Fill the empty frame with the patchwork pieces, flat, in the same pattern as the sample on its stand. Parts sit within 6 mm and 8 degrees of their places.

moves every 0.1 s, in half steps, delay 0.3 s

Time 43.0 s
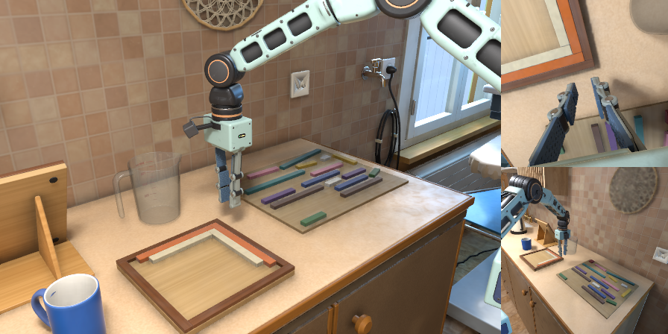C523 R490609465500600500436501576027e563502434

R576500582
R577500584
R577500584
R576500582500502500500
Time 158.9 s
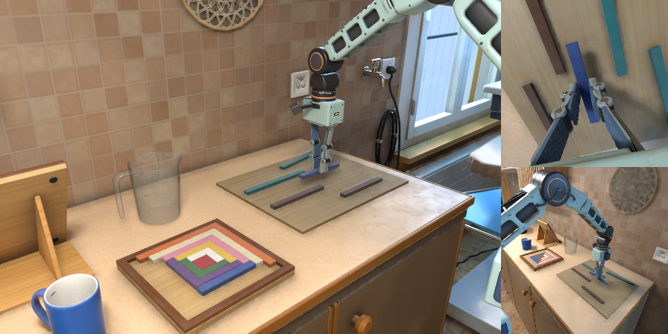C523 R546613519500600500442500581017e592498459

R433498413497534500500
R434500411500536500500
R434500411500536500500
R434500411499534501500
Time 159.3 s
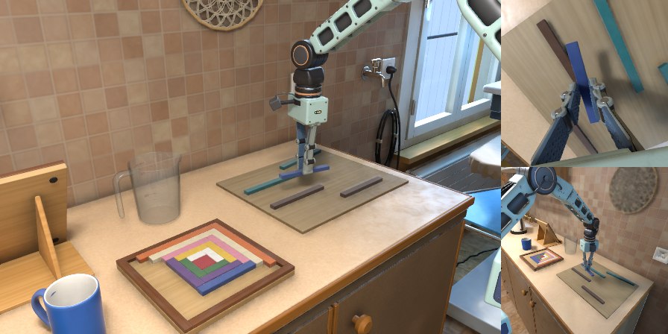C523 R533608502500600500462500592017e586493448

R433500413499534501500
R433500413500534500500
R434500411500534500500
R433500410499534501500
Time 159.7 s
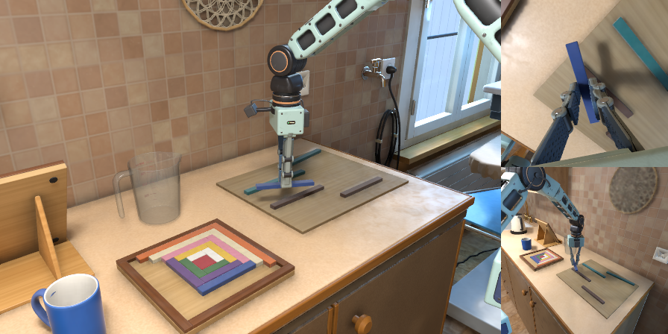C523 R519608482500600500488500599017e578491438

R434500411499536501500
R433500413500536500500
R433500413500534500500
R434500411499534501500
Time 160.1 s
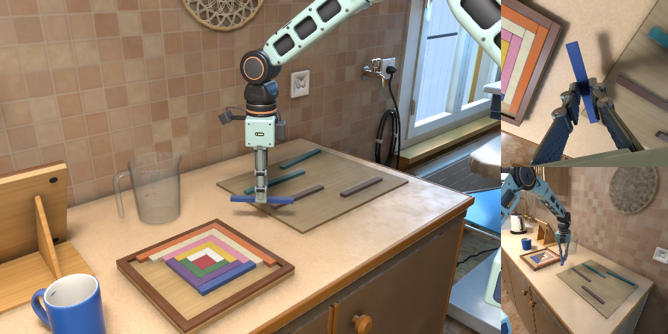C523 R504608463500600500514500599017e570492429

R434500411499534501500
R435502413500534500500
R434506414501534501500
R433512413500534503500
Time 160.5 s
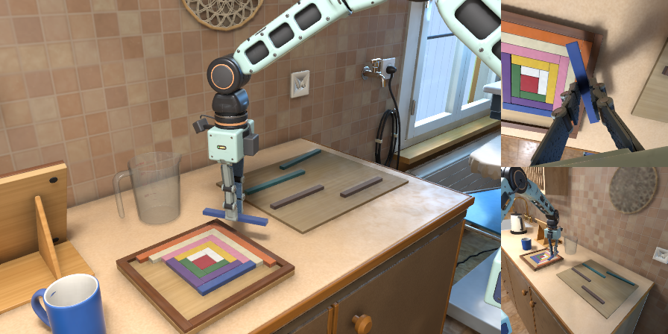C523 R489608444501600500539500592017e562496418

R438518419499532501500
R447524429499528501500
R456526442500522503500
R470522460500516503500
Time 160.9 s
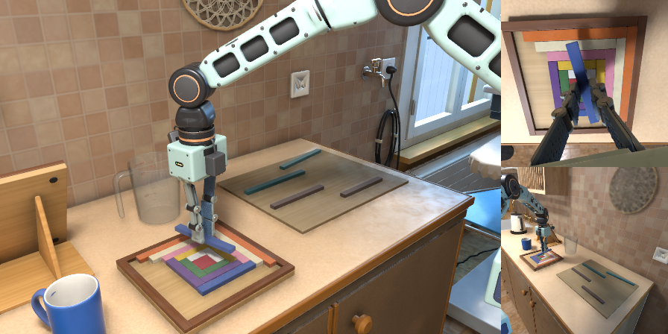C523 R475610425501600500562499579017e553504408

R481512476499510501500
hold
R499502499500500500500
hold
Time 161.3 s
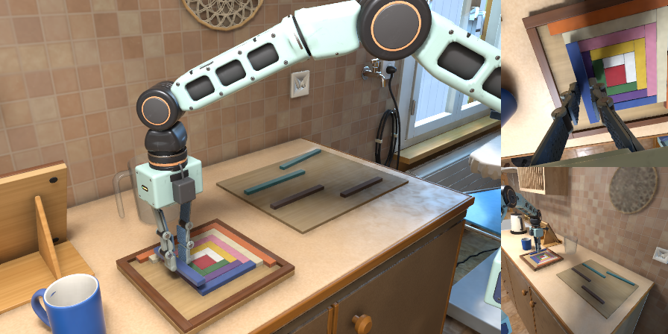C523 R465615413500600500574499567017e547513402

hold
R503508500
R504516499501502499500
R501516499
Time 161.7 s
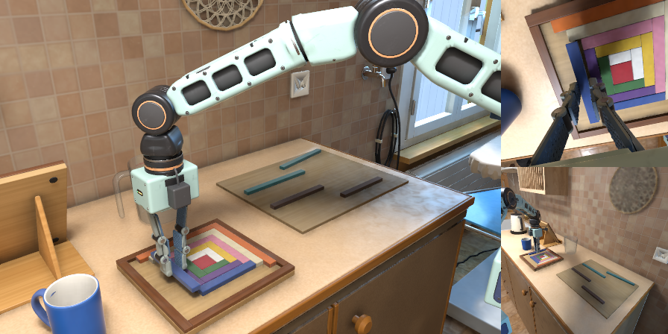C523 R464615411500600500576500565017e546515401

R499512501
R500508506
R501504507
R501500504
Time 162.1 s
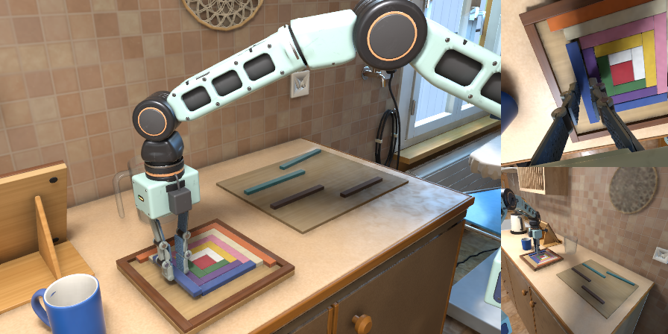C523 R465618411501600501576499565017e546516401

R500500503
hold
hold
R500500500500500500510
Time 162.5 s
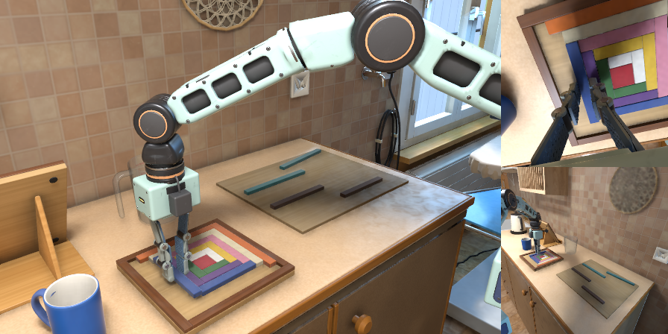C523 R465619412501600501576499565017e545516401

R500500500500500500509
hold
hold
R501492501
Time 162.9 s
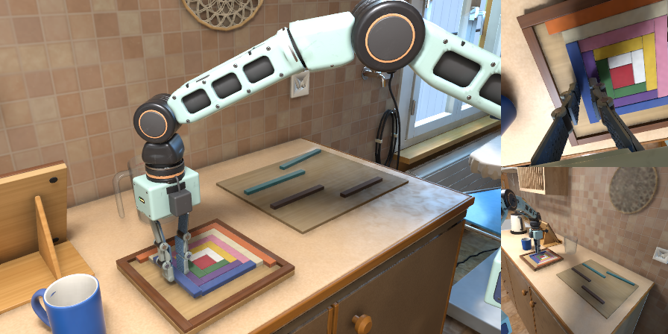C523 R465619412501600501576499565021e545516401

R504474504500498500500
R517462517500492500500e518468500
R538462533500484500500
R557470551500478500500
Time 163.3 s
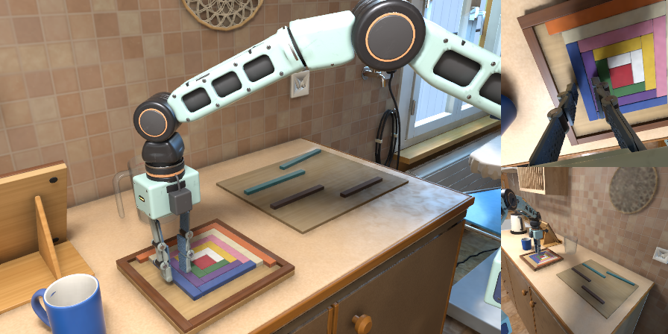C523 R465618412501600501576499565027e545516401

R570480563500472500500
R578490570500468500500
R578496567499468499500
R577498568500470497500
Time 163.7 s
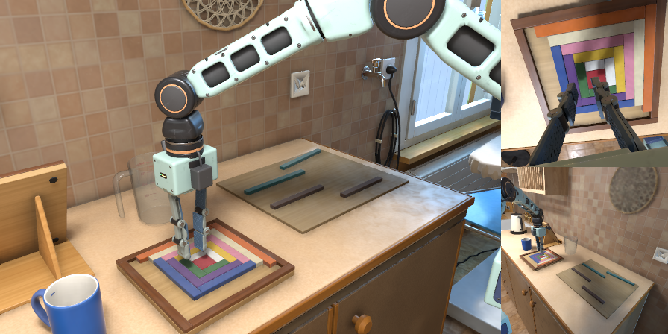C523 R474610421500600501567499575027e551506404

R580500571500468497500
R577500568499468499500
R578500570500470500500
R578500570501470499500
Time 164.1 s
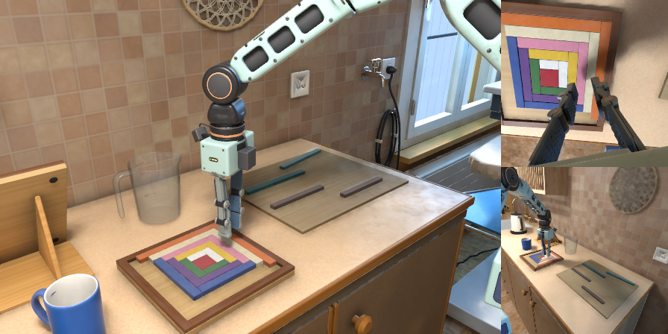C523 R492609436500600500547500588027e562494412

R578500570501468499500
R578500570499468499500
R580500571499468499500
R578500570501468499500
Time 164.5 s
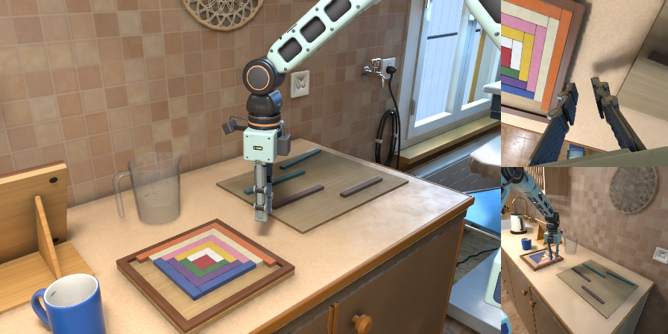C523 R509609450500600500525500597027e572488420

R577500568501468499500
R578500570501468499500
R578500570500470500500
R578500570499470499500
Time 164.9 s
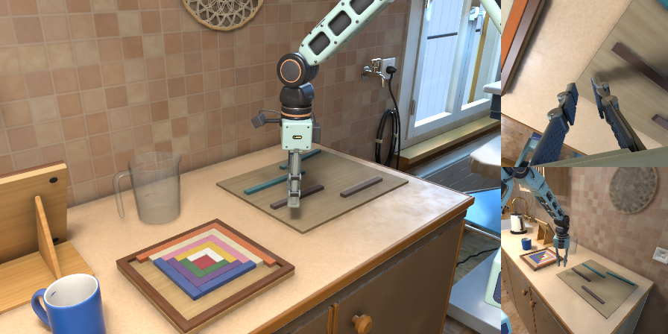C523 R526610466500600500500500600027e582484428

R577500568500468497500
R577500571501468499500
R577500568500468500500
R578506570500468500500
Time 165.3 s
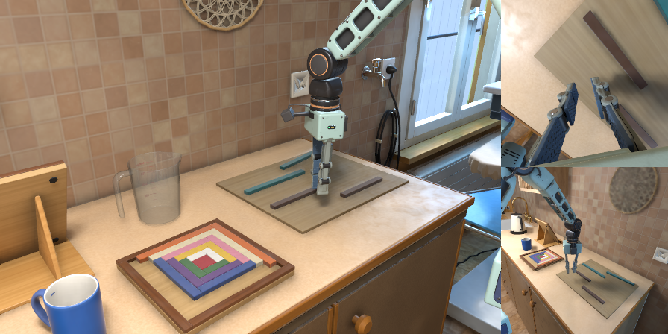C523 R543609481500600499477501597027e591482435

R578514570501468499500
R570520563501472499500
R563524556500474500500
R550524544500480500500
